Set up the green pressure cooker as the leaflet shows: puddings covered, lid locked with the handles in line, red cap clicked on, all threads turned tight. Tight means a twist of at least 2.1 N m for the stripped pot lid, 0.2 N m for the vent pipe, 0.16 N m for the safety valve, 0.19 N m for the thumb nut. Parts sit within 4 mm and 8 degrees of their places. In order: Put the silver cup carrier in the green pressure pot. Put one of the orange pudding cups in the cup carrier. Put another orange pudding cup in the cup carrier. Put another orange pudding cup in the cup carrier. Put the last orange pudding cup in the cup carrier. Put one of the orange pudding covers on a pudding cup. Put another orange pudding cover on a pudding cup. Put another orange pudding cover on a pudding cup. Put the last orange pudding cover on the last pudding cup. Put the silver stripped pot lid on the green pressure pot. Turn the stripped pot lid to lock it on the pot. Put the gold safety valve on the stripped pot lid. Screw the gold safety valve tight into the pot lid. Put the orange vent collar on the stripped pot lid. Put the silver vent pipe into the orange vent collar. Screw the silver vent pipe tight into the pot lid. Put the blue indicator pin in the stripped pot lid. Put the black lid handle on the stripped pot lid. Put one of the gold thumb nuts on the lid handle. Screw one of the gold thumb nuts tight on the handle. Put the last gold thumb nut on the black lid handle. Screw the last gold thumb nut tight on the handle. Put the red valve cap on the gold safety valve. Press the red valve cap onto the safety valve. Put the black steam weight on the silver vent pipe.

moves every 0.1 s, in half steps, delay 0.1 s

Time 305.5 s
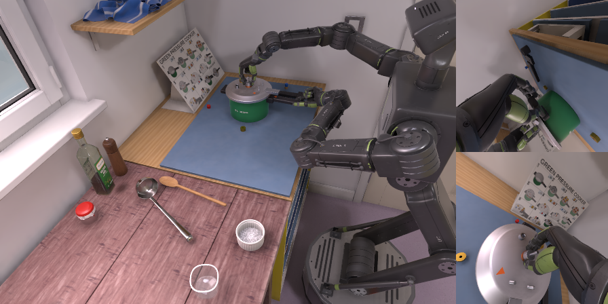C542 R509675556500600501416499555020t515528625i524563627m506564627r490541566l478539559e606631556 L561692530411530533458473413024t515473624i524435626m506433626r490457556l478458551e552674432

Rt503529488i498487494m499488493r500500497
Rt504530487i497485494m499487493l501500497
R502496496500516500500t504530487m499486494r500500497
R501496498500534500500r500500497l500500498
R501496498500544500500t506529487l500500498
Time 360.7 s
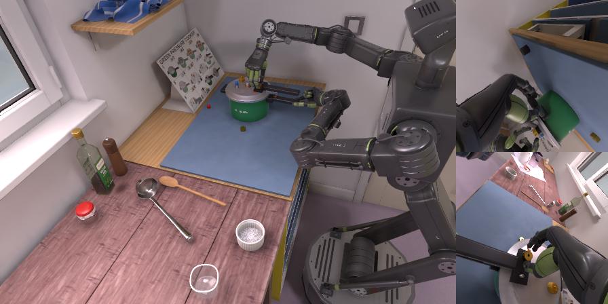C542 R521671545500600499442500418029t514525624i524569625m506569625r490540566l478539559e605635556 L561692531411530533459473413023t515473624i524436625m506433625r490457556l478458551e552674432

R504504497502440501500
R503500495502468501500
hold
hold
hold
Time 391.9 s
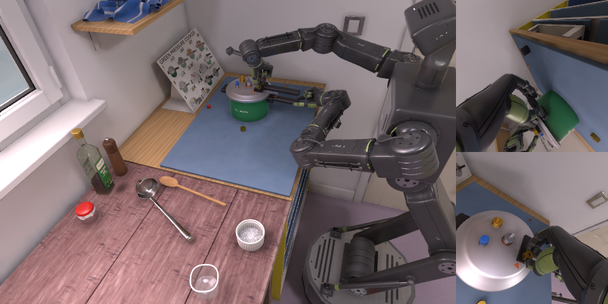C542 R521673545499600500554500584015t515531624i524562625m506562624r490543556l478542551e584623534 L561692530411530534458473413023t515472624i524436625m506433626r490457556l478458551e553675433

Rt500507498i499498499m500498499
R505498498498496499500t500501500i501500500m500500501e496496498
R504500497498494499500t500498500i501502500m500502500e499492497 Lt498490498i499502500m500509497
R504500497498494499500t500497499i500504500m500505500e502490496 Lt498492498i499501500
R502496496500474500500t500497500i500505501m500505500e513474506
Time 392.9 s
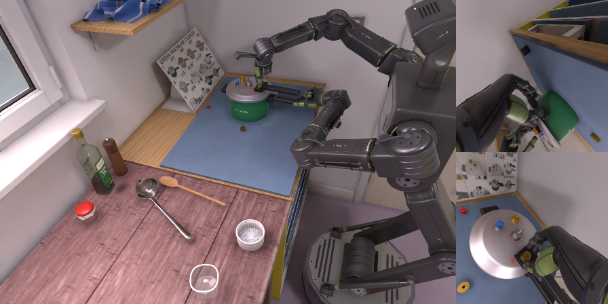C542 R521672546501600500494500600026t515525624i524567625m507567625r490543557l478541551e596614544 L561692531411530533458473413024t515473624i524436625m506433626r490457556l478458551e552675433

R500496496499396502500
R500496496500398500500r500501503l500500503
R502498496500400500500r500500502l500500502e563524540
R502498496499406502500r500500502l500500502
R502496496499414502500r500499502
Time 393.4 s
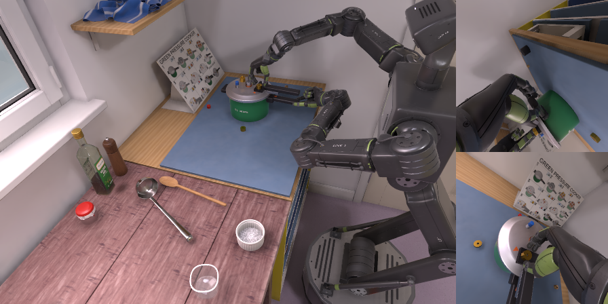C542 R521672545501600501414500551029t515525624i524569625m507569626r490542564l478540558e615618558 L561692531411530533458473413024t515473624i524436625m506433626r490457556l478458551e552675432

R501498498500416500500
R499498497500416500500
R499500497500416500500
R502504496500414500500e469558496
R502506496499422502500e456562490
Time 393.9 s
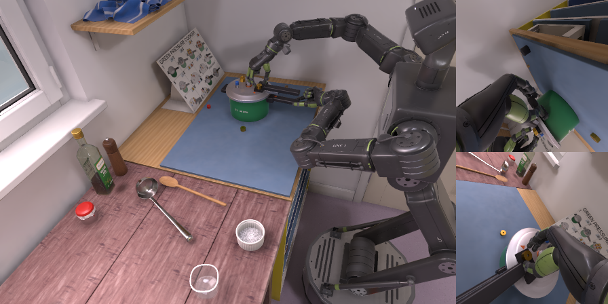C542 R521671545500600501402500481029t515525624i523569625m507569626r490541565l478539559e619627561 L561692531411530533458473413024t515473624i524436625m506433626r490457556l478458551e552675432

R502506496499454502500
R502500496502484501500
hold
hold
R502496496
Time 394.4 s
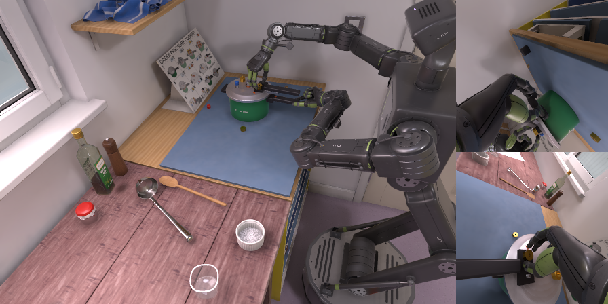C542 R521673545499600501420500440029t515525624i523569625m507569626r490541565l478539559e613635560 L561692530411530533458473413024t515473624i524436625m506433626r490457556l478458551e552675432

hold
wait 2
R502496496500502500500t500504500i500495500m500494500 Lt500492498
R502496496500504500500
R502498496500506500500t500504500i500494500m500494500
R502498496500512500500t500504501i500496500
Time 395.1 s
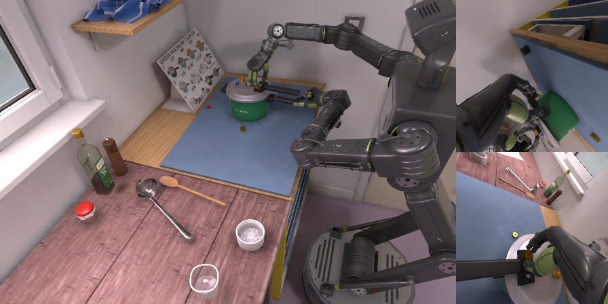C542 R521673545500600500419500441021t515528624i524565626m507564626r490541565l478539559e613635560 L561692530411530533458473413024t515473624i524436625m506433626r490457556l478458551e552675432

R501496498500540500500t500499500i500499500 Lt499490497i499502499m500510496
R501498498500570500500t501510497i499495498m499494497r500500499l500500499 Lt499488497i499503499
R503498499500582500500t502519493i499491497m499489495r500500497l501500497 Lm500511496
R504496497500586500500t502519494i499491497
R502498496500588500500t502516495i499490497r500500497
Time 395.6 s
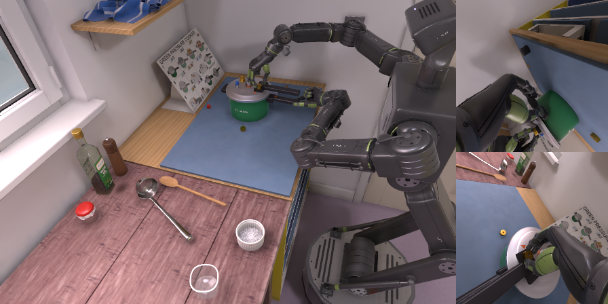C542 R521673545500600500400500490015t515532623i524562625m506562625r490541564l479539557e619632562 L561692531411530533458473413023t515473624i524436625m507433625r490457556l478458551e552675432

R501498498500594500500t501512496i498491497r500500497l501500498 Lm499510496
R501502498500598500500t502509497i499495498m500492497l500500498
R502502496501602498500t502508498i499497499r500500497l500500498
R504502497499604497500t502506499m500494498l500500498 Lm500511496
R504504497499604497500t502504499i499499500m500495498r500501497l500501498e424486451 Lt500488497
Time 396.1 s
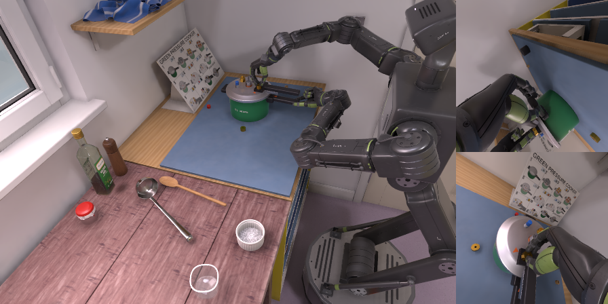C542 R521672545500600500431500572007t514537622i523557624m506560625r490540560l479539554e612626558 L561692530411530533459473413023t515473624i524436625m506433625r490457556l478458551e552675432

R504504497501604498500t501502500i500500501m500497499l500501498
R504504497501606498500t501500500i500502501m500498499
R504504496499606497500t501498500i500503501m500499500r499501499l500501499e424488429
R504506496499604497500t501497500m500501500r499501501l500500501e428464415
R503506495499594497500t501496501i501504501r500500502l500500502e437474415
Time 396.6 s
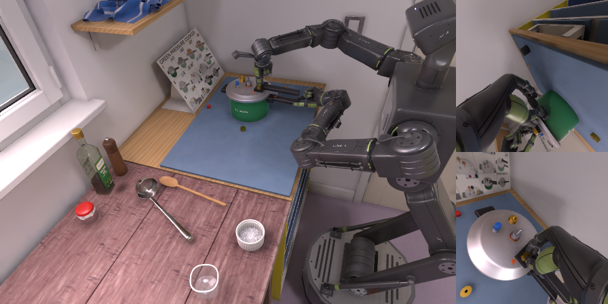C542 R521672546499600500513500599007t514535623i523556624m506559624r490541557l478541552e592623543 L561692530411530533459473413023t515473624i524436625m506433625r490457556l478458551e552674433

R503504495498556499500r500500503l501499503
R503504495498520499500t501500501i501503501
Rt502502500m500499500l501500500
R503504495r500500499l500501499
R501506494t501489502i500510501m500510501r500499503l500499503
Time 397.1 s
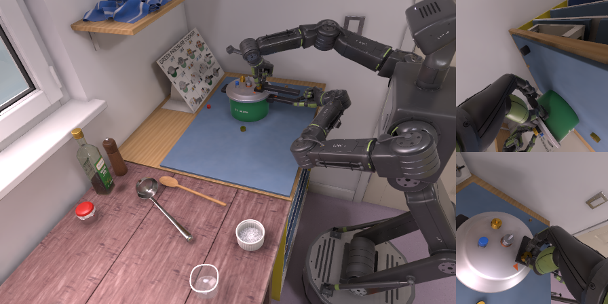C542 R521672546499600500555501584009t514535623i524559624m506559625r490542560l479540554e584619533 L561692530411530533459472413023t515473624i524436625m506433625r490457556l478458551e553674433

R500510496498498499500t501487502l500499503
R499516497498494499500t502485502
R498516495498494499500t502484502i500503500r500500502l500500502
R497516492499494497500t503484502r500500502
R497516492499492497500t504483502r500500502l500500502
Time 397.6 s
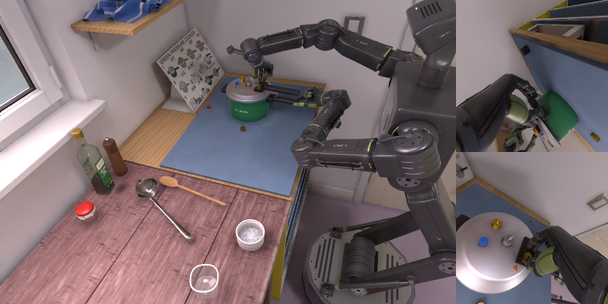C542 R521672546499600500552500585023t513531622i524569625m506569626r490541564l478539558e584620533 L561692530410530533459472413023t515473624i524436625m506433625r490457556l478458551e552674433

R498512490498480499500t504482503r500500502e507494508
R498502490498448499500t505481503e530480530
R500490491499416497500t502490502e551472550
R503480495500402500500t499506500e567472560
R505490494500402500500t498510499l501500500e569484559
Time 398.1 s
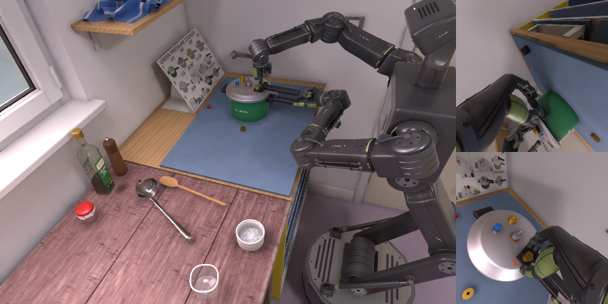C542 R520672546500600500508500600041t517513625i524569625m506569626r490541566l478539559e591615539 L561692530411530534458473413023t515473624i524436625m506433625r490457556l478458551e552674433

R504496493500402500500t498509499
R501500494500400500500t499505499
R503510495500402500500
R503518495500412500500e557528542
R502512496500448500500e530518521
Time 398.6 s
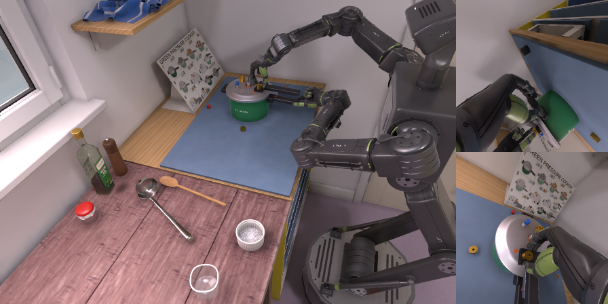C542 R521673545500600501425500566030t515524624i524569625m506569626r490541566l479539559e610616555 L561692531411530533458473413023t515473624i524436625m506433625r490457556l478458551e552674432

R502502496500482500500e510506507
R500498496
hold
hold
hold
hold
